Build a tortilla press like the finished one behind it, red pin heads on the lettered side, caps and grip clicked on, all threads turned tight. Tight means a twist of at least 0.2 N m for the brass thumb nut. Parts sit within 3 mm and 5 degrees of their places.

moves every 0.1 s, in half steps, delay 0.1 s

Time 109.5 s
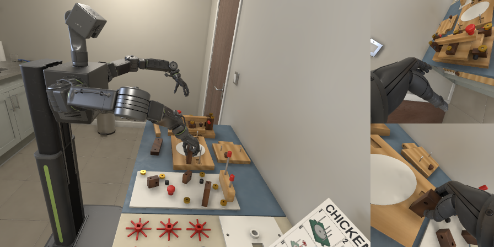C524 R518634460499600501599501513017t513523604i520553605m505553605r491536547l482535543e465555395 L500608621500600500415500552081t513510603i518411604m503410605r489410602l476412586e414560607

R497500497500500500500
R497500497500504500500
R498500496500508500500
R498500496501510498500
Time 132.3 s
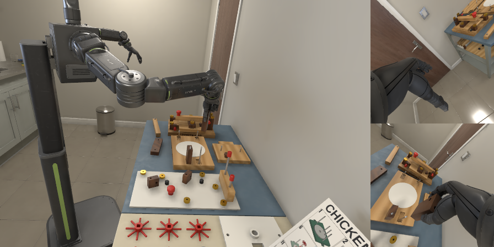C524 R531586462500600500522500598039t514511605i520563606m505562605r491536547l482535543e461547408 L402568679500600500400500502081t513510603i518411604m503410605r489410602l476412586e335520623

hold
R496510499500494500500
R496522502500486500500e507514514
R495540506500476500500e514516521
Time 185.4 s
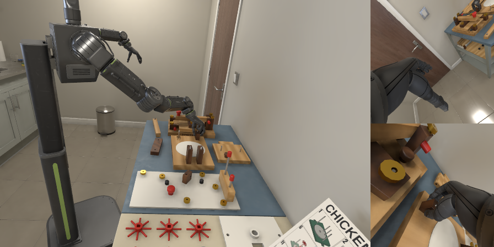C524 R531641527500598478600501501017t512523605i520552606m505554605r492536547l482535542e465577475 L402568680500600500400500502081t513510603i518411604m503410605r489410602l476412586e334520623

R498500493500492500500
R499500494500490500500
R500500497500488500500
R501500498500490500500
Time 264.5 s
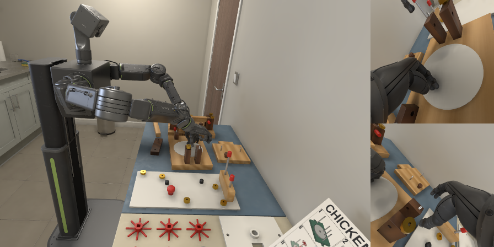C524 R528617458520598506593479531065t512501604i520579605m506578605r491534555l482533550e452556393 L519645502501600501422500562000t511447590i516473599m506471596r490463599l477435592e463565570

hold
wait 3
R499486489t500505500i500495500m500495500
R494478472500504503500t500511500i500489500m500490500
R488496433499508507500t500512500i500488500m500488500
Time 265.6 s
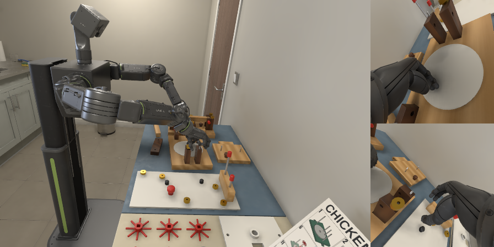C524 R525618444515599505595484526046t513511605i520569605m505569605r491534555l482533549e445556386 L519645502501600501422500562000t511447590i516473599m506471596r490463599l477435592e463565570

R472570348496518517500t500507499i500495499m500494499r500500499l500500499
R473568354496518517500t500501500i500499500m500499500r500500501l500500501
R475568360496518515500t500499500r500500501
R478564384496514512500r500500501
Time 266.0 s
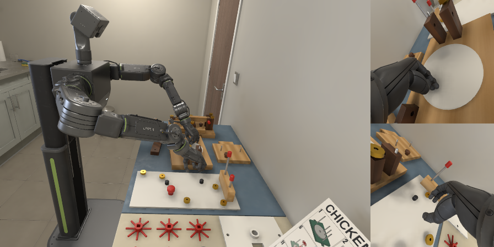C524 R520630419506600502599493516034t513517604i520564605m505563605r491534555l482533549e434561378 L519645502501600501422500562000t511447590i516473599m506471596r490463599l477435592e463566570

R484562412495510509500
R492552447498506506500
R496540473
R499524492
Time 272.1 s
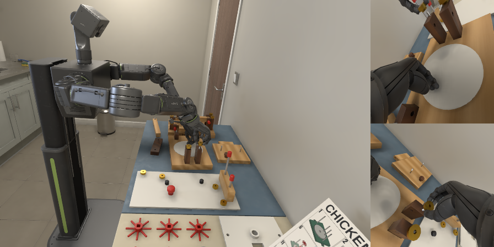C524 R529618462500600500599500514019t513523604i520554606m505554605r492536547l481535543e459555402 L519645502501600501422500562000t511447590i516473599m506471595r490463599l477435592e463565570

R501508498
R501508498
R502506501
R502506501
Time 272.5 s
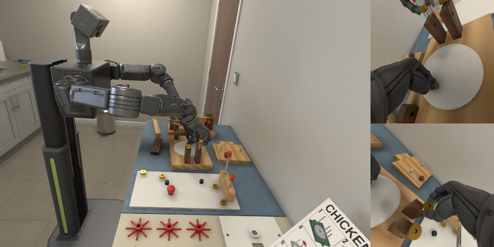C524 R529619461501600500599499514019t513523604i520554606m505554605r492536547l481535543e459556401 L519645502501600501422500562000t511447590i516473599m506471595r490463599l477435592e463565570

R502506501
R502506501
R500506500
R500506500
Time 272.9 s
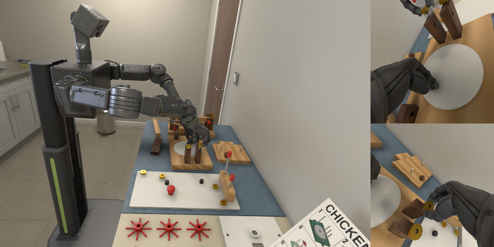C524 R529620461501600500599499514019t513523604i520554606m505554605r492536547l481535543e459556401 L519645502501600501422500562000t511447590i516473599m506471595r490463599l477435592e463565570

R502506501
R502506501
R502508501
hold
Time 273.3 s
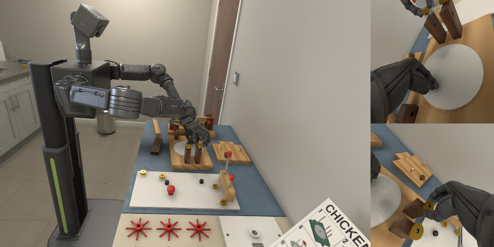C524 R529621461501600500599499514019t513522604i520554606m505554605r492536547l481535543e459557402 L519645502501600501422500562000t511447590i516473599m506471595r490463599l477435592e463565570

R502506501
R502504501
hold
hold
R503502500t500505499i500497499m500498499
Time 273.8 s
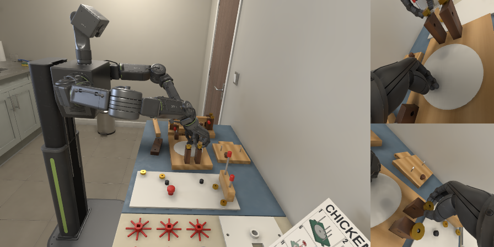C524 R529622461501600500599499514019t512522604i520554606m505554605r492536547l481535543e459557402 L519645502501600501422500562000t511447590i516473599m506471595r490463599l477435592e463565570

R503502500498502499500t501500500i500499500m500499500
R504502501500502497500t500499500i500501500m500501500
R504500501501502496500t500499500i500502500m500502500
R504500501501502493500t500499500i500503500m500503500
R507498501500504490500t500498500i500504500m500504500
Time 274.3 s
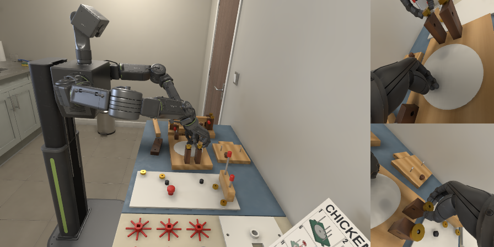C524 R529622461503600500599497513023t512519605i520555605m505555605r492536547l481535543e459557402 L519645502501600501422500562000t511447590i516473599m506471595r490463599l477435592e463565570

R507498501500504490500t500493499i500509500m500509500r500500502l501498502
R509498502502506488500t500487499i500513500m500514500r500499503l500499502
R509498502503506487500t500481499i500516500m500517500r500498506l500498505
R510498500501506486500t500486500i500514500m500515500l500500503
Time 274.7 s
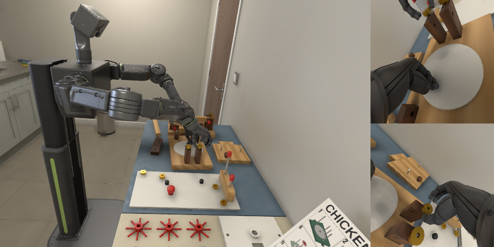C524 R530621461509600501599491511045t512509604i520567606m505567605r492535549l482534545e459558401 L519645502501600501422500562000t511447590i516473599m506471595r490463599l477435592e463565570

R510496500501506486500t500494500r500500503l500500502
R509496502501506486500r500500502l500500501
R507498501500506487500l500500501
R506498502500504490500r500500502l501499502
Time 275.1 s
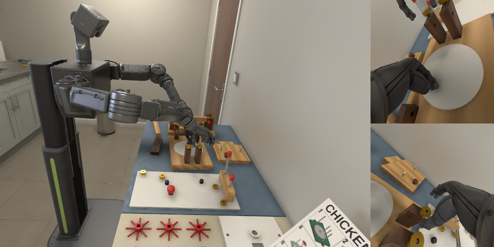C524 R532620461517599501598483507066t512500604i520578606m505579605r492534554l482533548e459560401 L519645502501600501422500562000t511447590i516473599m506471595r490463599l477435592e463565570

R504500501
Rr500500501
Rl500500501
hold
hold
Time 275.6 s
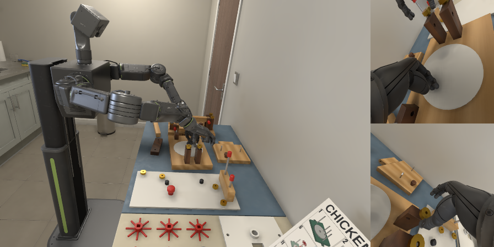C524 R533620461520598501598480506066t512500604i520578606m505579605r492534555l482533550e459560400 L519645502501600501422500562000t511447590i516473599m506471595r490463599l477435592e463565570

R515502520e512492520
R531502535
R545500537
R552500522
R548500495501500498500t500504501 Lt498521510
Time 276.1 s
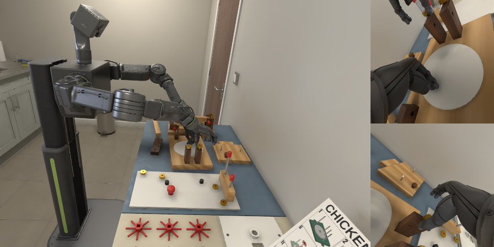C524 R536620465520598501598480506069t513497604i520578606m505579605r492534555l482533550e462560405 L519645502501600501422500562000t511447590i516473599m506471595r490463599l477435592e463565570

R538502472
R517502457
R497502453t498501500
R475502464
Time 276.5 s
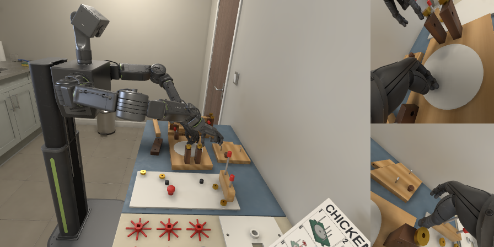C524 R543620463520598501598479506064t514501605i520578606m505579605r492534555l482533550e462561407 L519645502501600501422500562000t511447590i516473599m506471595r490463599l477435592e463565570

R460502480t496497499e480492468
R455504505t497494499e490496484
R460504527t499490499e500498500
R480502546t502490499e514500521
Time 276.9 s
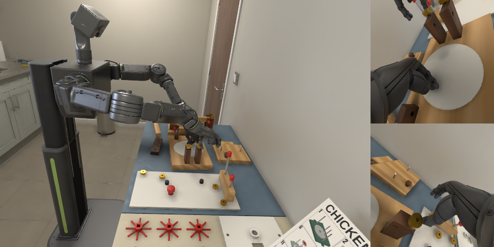C524 R538620458521598501598479506059t509507605i520578606m505579605r492534555l482533550e459560401 L519645502501600501422500562000t511447590i516473599m506471595r490463599l477435592e463565570

R502502551t505492499
R527500543t508497500
R542500524t510501501
R547502497t506504501
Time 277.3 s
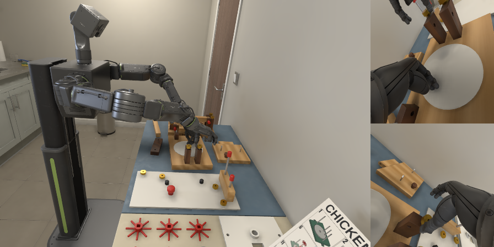C524 R536621465521598501598479506073t510493603i520578606m505579605r492534555l482533550e461560405 L519645502501600501422500562000t511447590i516473599m506471595r490463599l477435592e463565570

R539502475t502505501
R519502458t499504501
R497502453t497503501
R474502463t494502500
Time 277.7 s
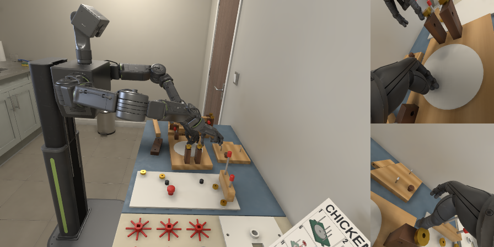C524 R543620463521598502598479506067t519499605i520578606m505579605r492534555l482533550e463561407 L519645502501600500422500562000t511447590i516473599m506471595r490463599l477435592e463565570

R458502479t492498499e480492468
R455504505t492494499
R460504527t496489499
R480504543t501488499
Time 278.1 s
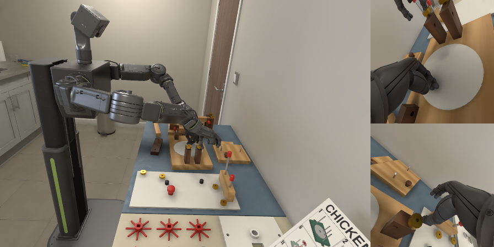C524 R538620459521598501598479505057t509509605i520578606m505579605r492534555l482533550e459560401 L519645502501600501422500562000t511447590i516473599m506471595r490463599l477435592e463565570

R502502551t506489499
R527500543t509494500
R543500527t511500501
R547502500t509505501
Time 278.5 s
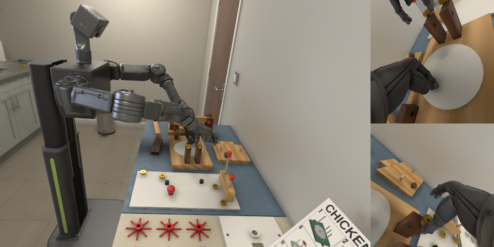C524 R536621465521598501598479506074t507492603i520578606m505579605r492534555l482533550e461560405 L519645502501600501422500562000t511447590i516473599m506471595r490463599l477435592e463566570

R539502475t503507501
R517502457t500505501
R495502452t497504501
R474502463t494502500e479492465
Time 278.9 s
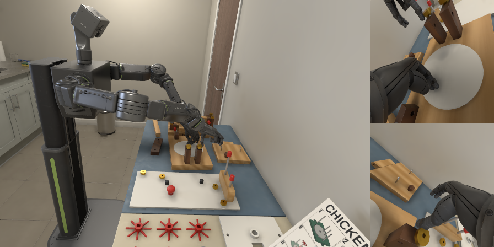C524 R543621463521598502598479506067t519499604i520578606m505579605r492534555l482533550e463561407 L519645502501600500422500562000t511447590i516473599m506471595r490463599l477435592e463565570

R458502479t492498499
R455504505t492493499
R460504527t496489499
R479504545t501487499
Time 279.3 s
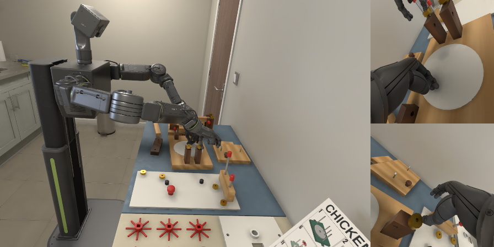C524 R538621458521598501598479505057t510509605i520578606m505579605r492534555l482533550e459560401 L519645502501600501422500562000t511447590i516473599m506471595r490463599l477435592e463565570

R502502551t506489499
R527502543t509494500
R543500527t511500501
R547502500t508505501
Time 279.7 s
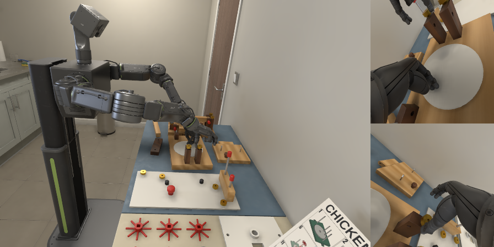C524 R536621465521598501598479506074t508492603i520578606m505579605r492534555l482533550e461561405 L519645502501600501422500562000t511447590i516473599m506471595r490463599l477435592e463565570

R539502475t503506501
R519500458t500505501e491494485
R497500453t498504501
R474500463t494502500
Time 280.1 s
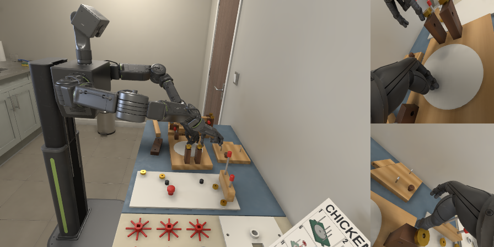C524 R543621463521598502598479506067t519499604i520578606m505579605r492534555l482533550e463561407 L519645502501600500422500562000t511447590i516473599m506471595r490463599l477435592e463565570

R458502479t492499500
R453504503t492494499
R457504524t495488499
R464502528t500486499
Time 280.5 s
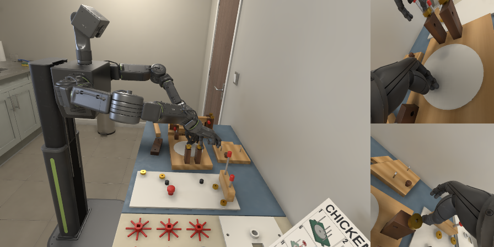C524 R538621458521598501598479505056t510510605i520578606m505579605r492534555l482533550e459560401 L519645502501600501422500562000t511447590i516473599m506471595r490463599l477435592e463565570

R472502518t505488499
Rt508494500
R492502501t504501500
Rt502504501
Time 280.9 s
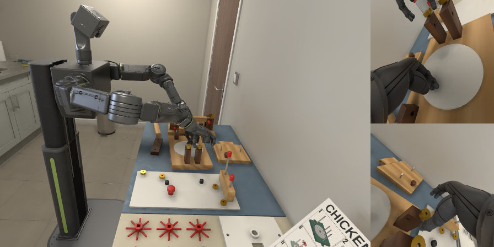C524 R533621462521598501598479506070t511496604i520578606m505579605r492534555l482533550e459561401 L519645502501600501422500562000t511447590i516473599m506471595r490463599l477435592e463566570

hold
hold
R515500520
R531500535t500501500
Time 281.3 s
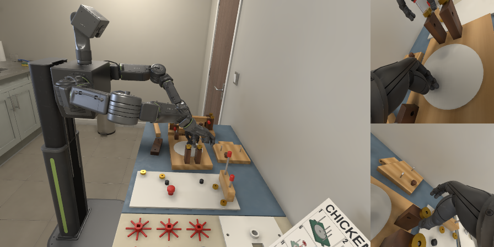C524 R532621461521598501598479506067t513499605i520578606m505579605r492534555l482533550e459561400 L519645502501600501422500562000t511447590i516473599m506471595r490463599l477435592e463566570

R546502535
R552502522e524496543
R549502494e514498524
R538500472t499502500
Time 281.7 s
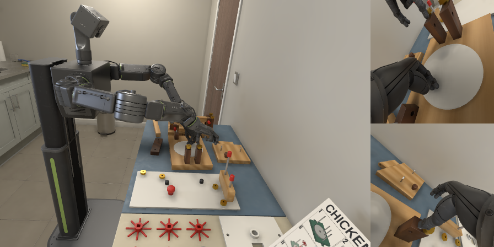C524 R538621466520598501598480506068t513498604i520578606m505579605r492534555l482533550e462561406 L519645502501600500422500562000t511447590i516473599m506471595r490463599l477435592e463566570

R517500457
R497502453
R475502464t497499500
R460502480
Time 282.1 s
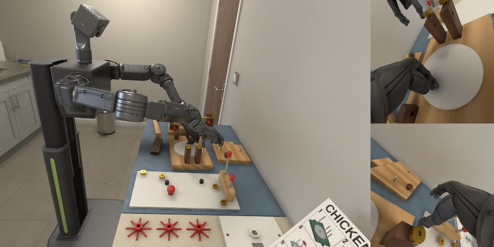C524 R542621461521598501598479506062t515504605i520578606m505579605r492534555l482533550e462561405 L519645502501600501422500562000t511447590i516473599m506471595r490463599l477435592e463565570

R454502506t497494499
R462502528t499491499
R482502544t502490499
R502502551t506492499e521494535
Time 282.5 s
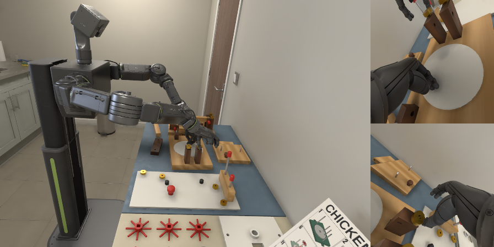C524 R536621459521598501598479506063t507503604i520578606m505579605r492534555l482533550e459561401 L519645502501600501422500562000t511447590i516473599m506471595r490463599l477435592e463565570

R525502542t509497500
R542500524t510502501
R548500498t507505501
R539500475t502505501
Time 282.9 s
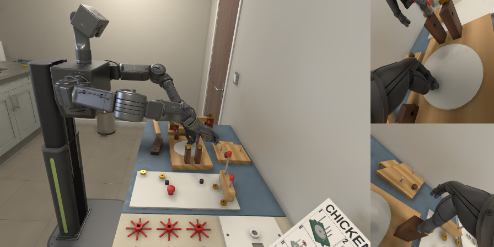C524 R538621466521598501598479506072t514494603i520578606m505579605r492534555l482533550e462561406 L519645502501600501422500562000t511447590i516473599m506471595r490463599l477435592e463565570

R517500460t500505501
R495500455t498503501
R474502463t494501500
R458502479t492498500
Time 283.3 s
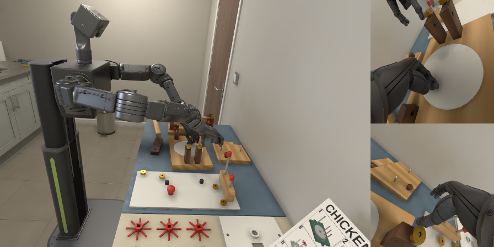C524 R542621461521598502598479506063t519503605i520578606m505579605r492534555l482533550e462561405 L519645502501600500422500562000t511447590i516473599m506471595r490463599l477435592e463565570

R455504505t492494499
R460504527t496489499
R480504543t501487498e514498521
R502502551t506488499e521492535
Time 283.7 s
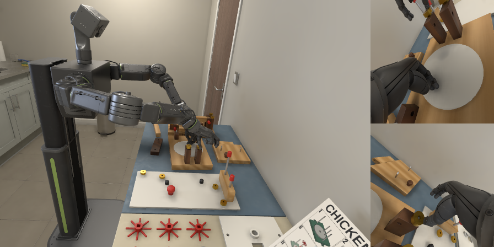C524 R536621459521598501598479505059t505507605i520578606m505579605r492534555l482533550e459561401 L519645502501600501422500562000t511447590i516473599m506471595r490463599l477435592e463565570

R525500542t510494500e526494544
R541500526t511500501e522500539
R547500500t509505501
R540502476t504506501
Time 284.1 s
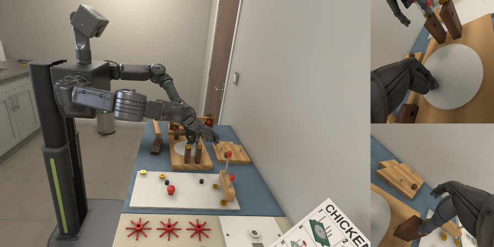C524 R538621466521598501598479506074t513492603i520578606m505579605r492534555l482533550e462561406 L519645502501600501422500562000t511447590i516472599m506471595r490463599l477435592e463566570

R519502458t501505501
R498498452t498504501
R487484456t494503500
R484470466t493499500
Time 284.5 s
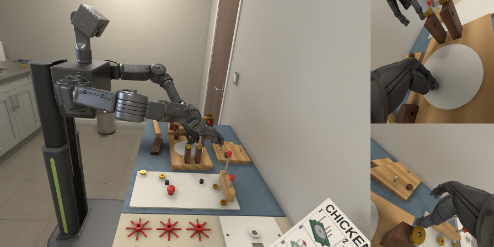C524 R542621461521598502598479506064t520502605i520578606m505579605r492534555l482533550e462561405 L519645502501600500422500562000t511447590i516473599m506471595r490463599l477435592e463565570

R487472481t493496499
Rt497497500
hold
R502500501
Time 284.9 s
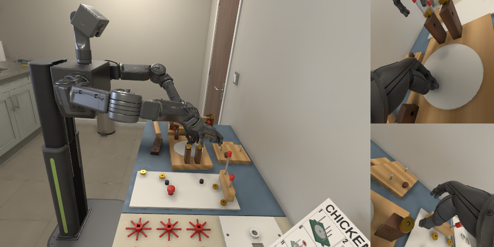C524 R540617457521598502598479506065t512501604i520578606m505579605r492534555l482533550e459559401 L519645502501600501422500562000t511447590i516473599m506471595r490463599l477435592e463565570

R502500501
hold
R496494499t500505500i500496500m500495500 L497514503
R487480494499498502500t500510500i500490500m500489500 L497492503
R461486481498494506500t500511500i500489500m500488500e476482470 L497460510
